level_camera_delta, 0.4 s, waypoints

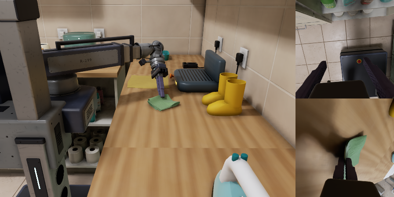R 61 372 924, 10 73 -68, 40 -65 -64, 3. L -674 436 1250, 0 100 0, 100 0 -1, 80. Camera 1260, 0 39 92, 100 0 0

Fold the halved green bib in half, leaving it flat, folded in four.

R497501504500500501497 L500500500
